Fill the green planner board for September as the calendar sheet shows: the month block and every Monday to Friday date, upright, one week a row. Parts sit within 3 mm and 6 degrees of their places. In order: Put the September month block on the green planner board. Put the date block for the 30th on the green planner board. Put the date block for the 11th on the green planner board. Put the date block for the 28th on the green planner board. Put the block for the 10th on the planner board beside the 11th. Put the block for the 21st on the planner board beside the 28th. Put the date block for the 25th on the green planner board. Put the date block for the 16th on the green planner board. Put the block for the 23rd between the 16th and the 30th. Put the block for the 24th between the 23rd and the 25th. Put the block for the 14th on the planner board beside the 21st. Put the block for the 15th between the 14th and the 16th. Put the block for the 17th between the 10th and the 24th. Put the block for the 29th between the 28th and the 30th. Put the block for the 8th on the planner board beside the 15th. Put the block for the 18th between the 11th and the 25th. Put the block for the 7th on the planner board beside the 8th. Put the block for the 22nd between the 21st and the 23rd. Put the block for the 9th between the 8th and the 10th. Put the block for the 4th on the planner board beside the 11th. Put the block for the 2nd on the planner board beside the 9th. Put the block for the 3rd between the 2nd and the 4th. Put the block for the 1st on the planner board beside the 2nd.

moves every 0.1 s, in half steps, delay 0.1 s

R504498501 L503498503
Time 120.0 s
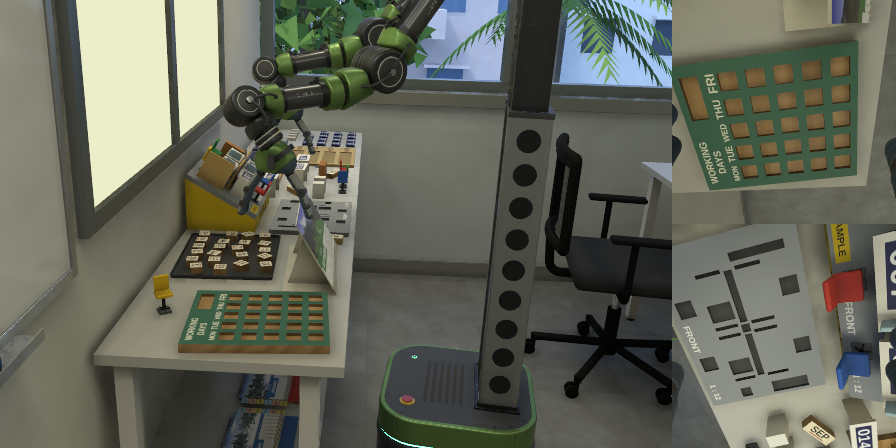C519 R466622764500600500402500519126t500425646i512574647m488574647e530540785 L469622616500600500598500481126t500575645i512426647m488426647e526550662

R500498494499500504500
R494498484498502508500
R485500461496504517500 L502496500
R473500433493508527500
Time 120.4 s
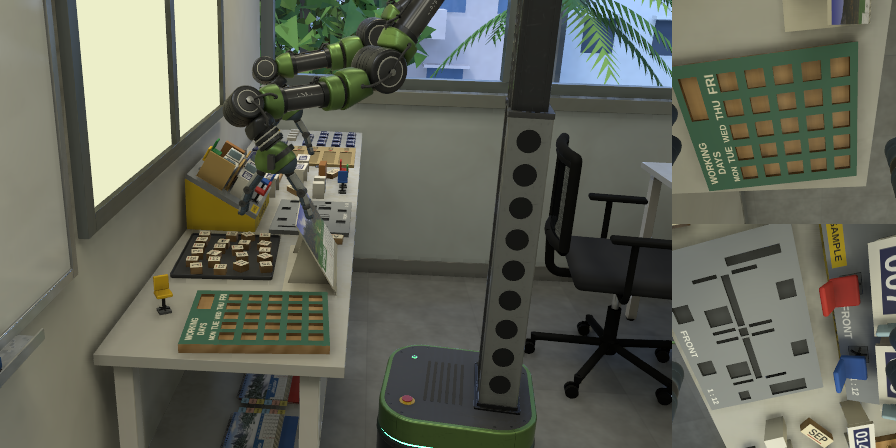C519 R465622763498600500402498520126t500425646i512574647m488574647e530540785 L469622616500600500598500481126t500575645i512426647m488426647e526550662

R467498403490512539500
R466494382485514544500 L504498501
R474486368480516548500
R483480362476518547500
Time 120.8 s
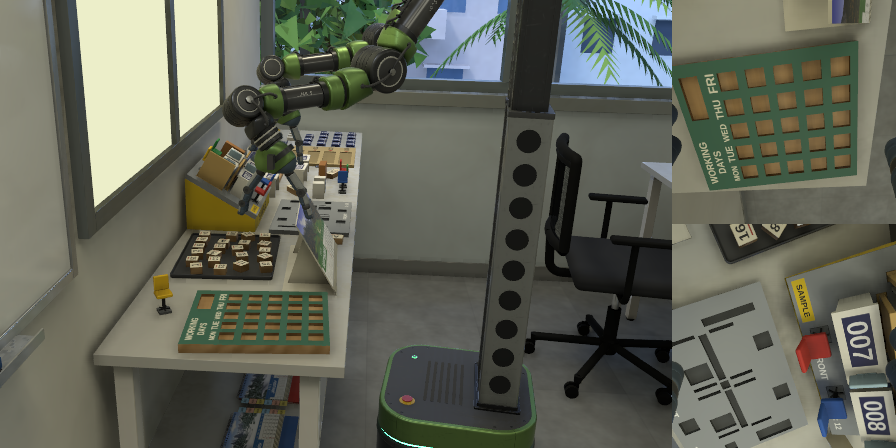C519 R458622746476597494406478527126t500425646i512574647m488574647e535544780 L469622616500600500598500481126t500575645i512426647m488426647e526550662

R500474362470522546500
R514468361464522545500
R533462368459524541500
R552454375456524536500
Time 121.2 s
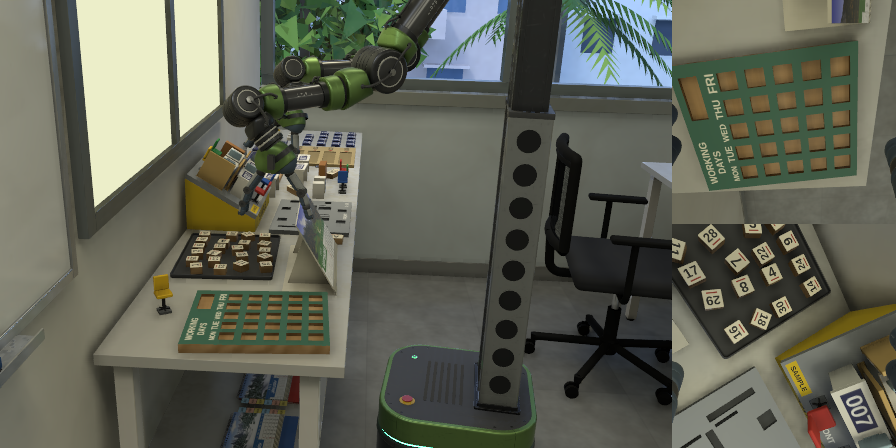C519 R457618721450585484419461543126t500425646i512574647m488574647e547552776 L469622616500600500598500481126t500575645i512426647m488426647e526550662

R574448387453524531500
R589442399450524527500
R599442420449522522500
R600444441450518516500
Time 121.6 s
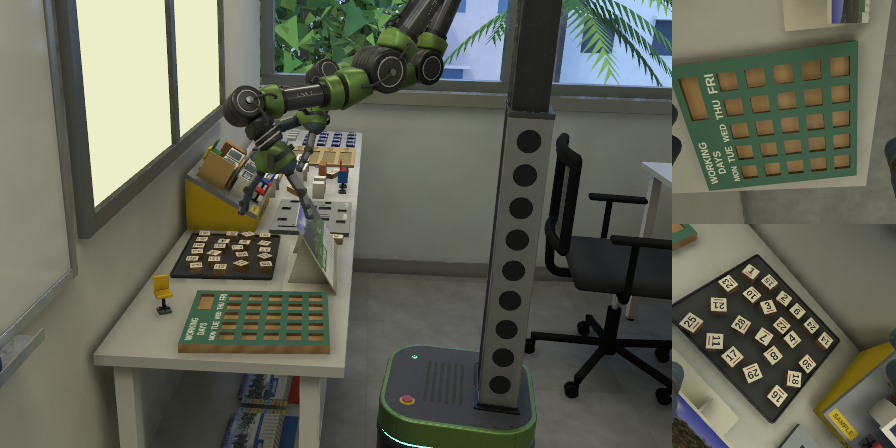C519 R469609701433568472434462565126t500425646i512574647m488574647e564561777 L469622616500600500598500481126t500575645i512426647m488426647e526550662

R586452462460514511500
R565464479471510507500
R539478491483506504500
R519490497
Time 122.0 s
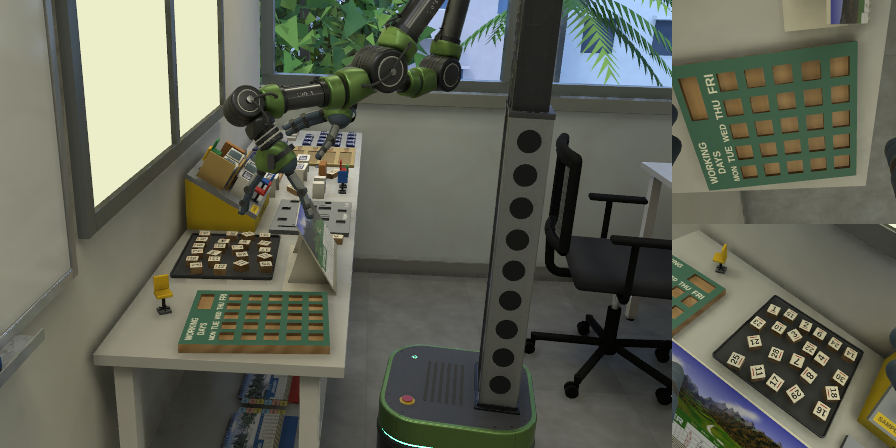C519 R481601694426558464442473577126t500425646i512574647m488574647e578566784 L469622616500600500598500481126t500575645i512426647m488426647e526550662

hold
hold
hold
hold
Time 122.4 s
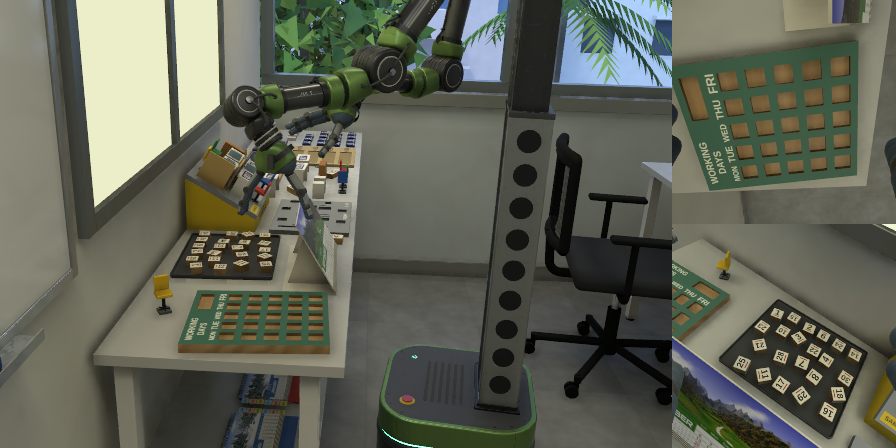C519 R483600694426556463443476578126t500425646i512574647m488574647e580567785 L469622616500600500598500481126t500575645i512426647m488426647e525549662

hold
R503498503
R505498503
R505496503
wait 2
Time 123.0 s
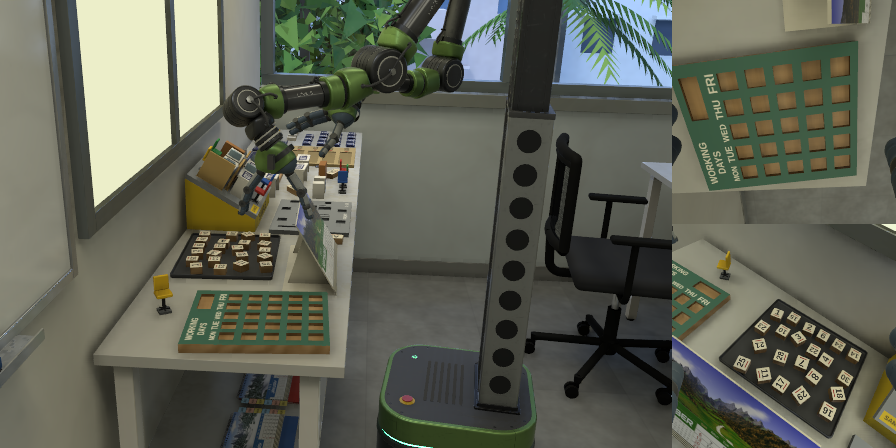C519 R484600694426556463443476578126t500425646i512574647m488574647e581567785 L469622616500600500598500481126t500575645i512426647m488426647e526549662

hold
R502502517499502496500t500505500i500495500m500495500
R503508536498506491500t500512500i500488500m500488500
R503516571497514481500i500489500m500489500
R501522603494522474500t500511499i500490499m500490499
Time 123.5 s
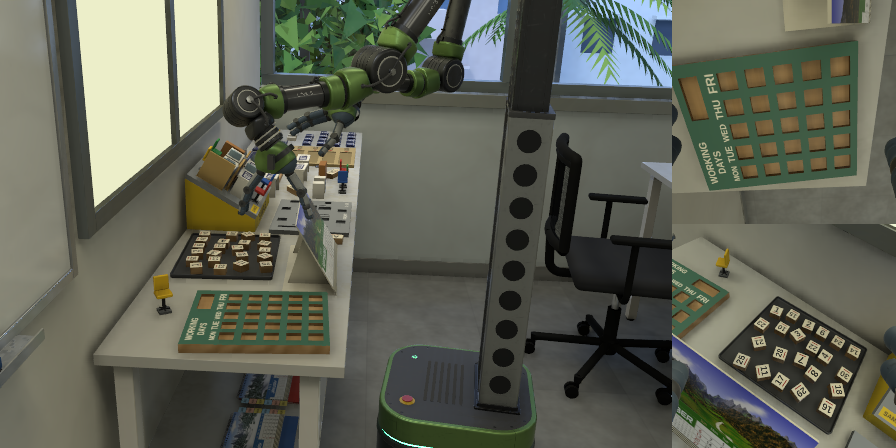C519 R484600696426557464443477579120t500431646i512568647m488568647e581567786 L469622616500600500598500481126t500575645i512426647m488426647e526549662

R500530630492528465500t500511500i500489500m500489500
R501534645493532463500t500511500i500489500m500489500
R501536653493536461500t500512500i500488500m500488500
R500536655495538462500t500511500i500489500m500489500
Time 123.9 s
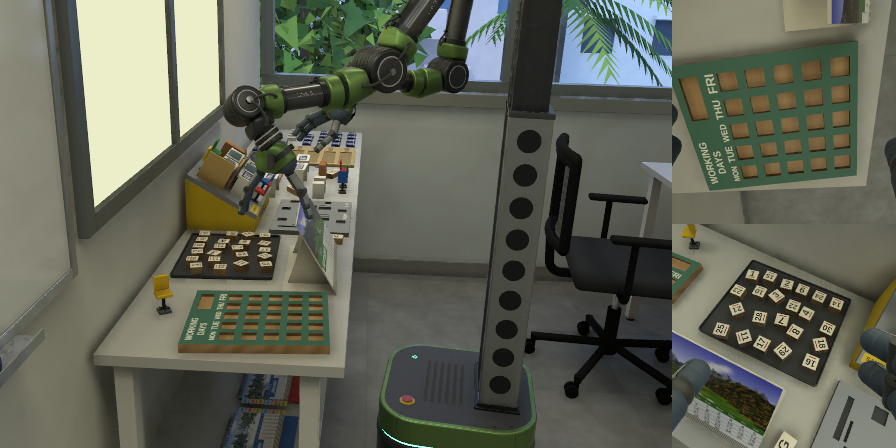C519 R484605716433569472452490587092t500445646i512554647m488554647e586569793 L469622616500600500598500481126t500575645i512426647m488426647e526550662

R498538654499540465500t500511500i500489500m500489500
R499538652501542465500t500512500i500488500m500488500
R500538655502544468500t500512500i500488500m500488500
R500538655502546468500t500512500i500488500m500488500
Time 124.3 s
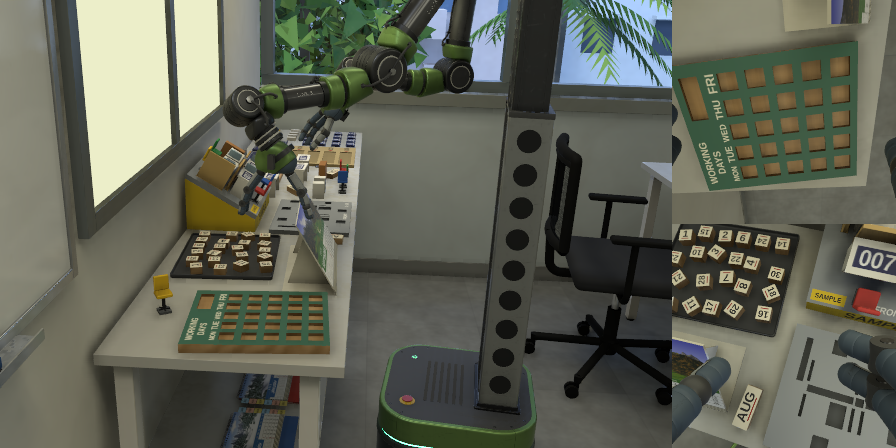C519 R483612743445582484473501596065t500459646i512540647m488540647e591569797 L469622616500600500598500481126t500575645i512426647m488426647e525549662

R500538657503546470500t500502500i500498500m500498500
R500538655505546472500t500506499i500495499m500495499
R500538655509546473500t500501500i500499500m500499500
R498538654510548476500t500506499i500495499m500495499
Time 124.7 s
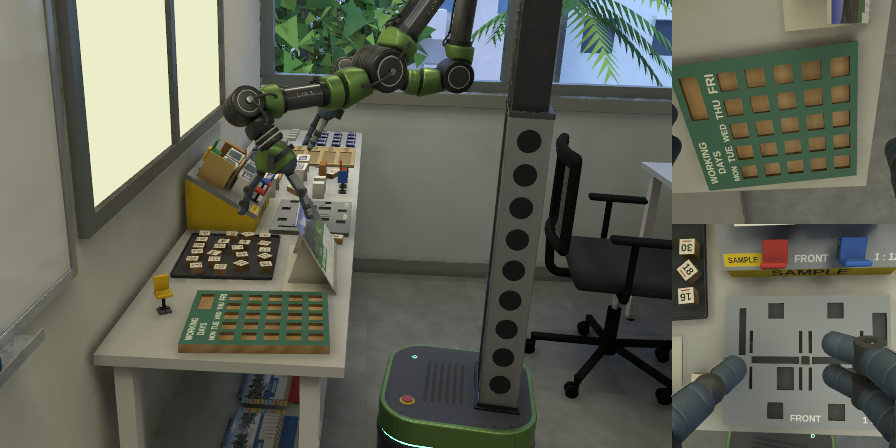C519 R483619770459591497499502600048t500467646i512532647m488532647e592569798 L469622616500600500598500481126t500575645i512426647m488426647e525549662

R498538656512548476500t500503500i500497500m500497500
R498540656514550479500t500503500
R498540656515550481500t500507498i500495499m500495499
R498540654517550482500t500501500i500499500m500499500
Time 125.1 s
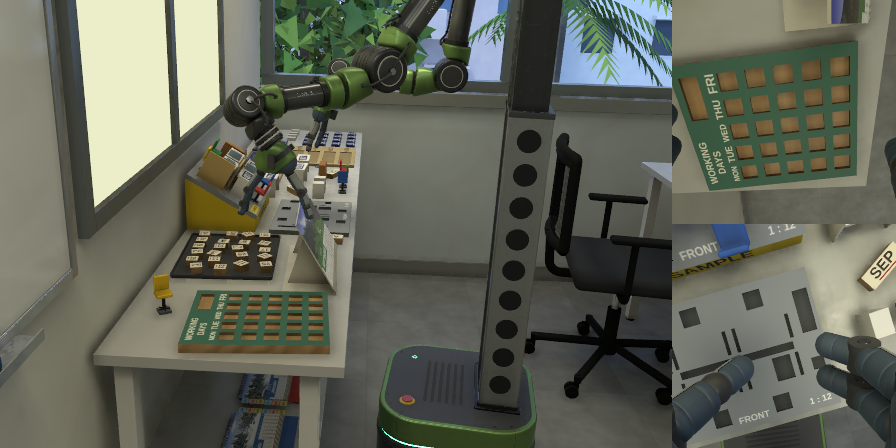C519 R483626796474596512527495596039t500472645i512528646m488528646e589569800 L469622616500600500598500481126t500575645i512426647m488426647e525549662

R498538656520548485500t500498500
R498538654522548485500t500496501
R498536646522546487500
R497534633521542491500
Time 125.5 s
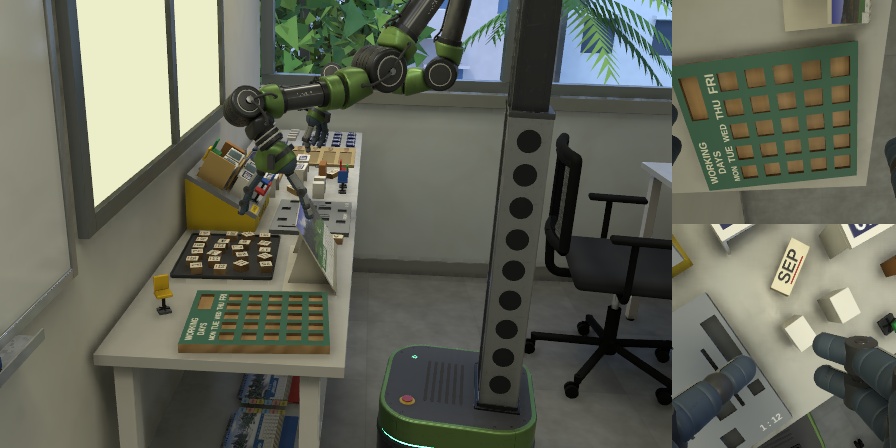C519 R483633823490596527552482583037t500473645i512526646m488526646e582568803 L469622616500600500598500481126t500575645i512426647m488426647e525549662

R496526604518532494500
R498518574513522497500
R500508539509510498500
hold
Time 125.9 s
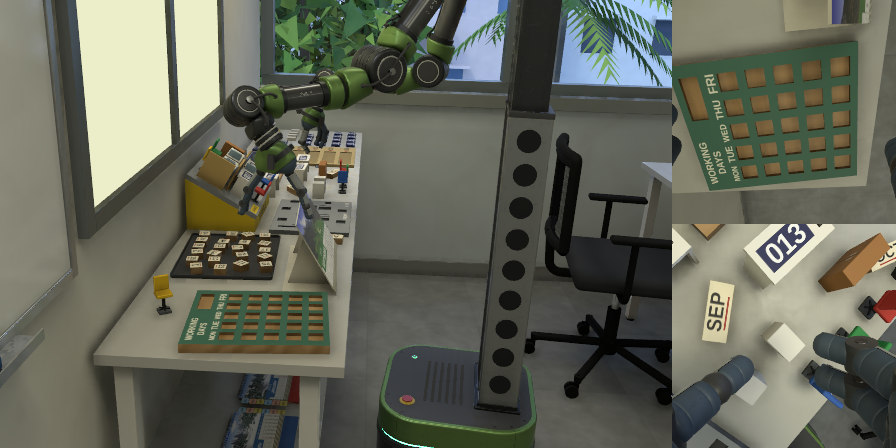C519 R483639842501593537567471568038t500472645i512527646m488527646e575566806 L469622616500600500598500481126t500575645i512426647m488426647e526549662

hold
R501500502
hold
hold
B503501500
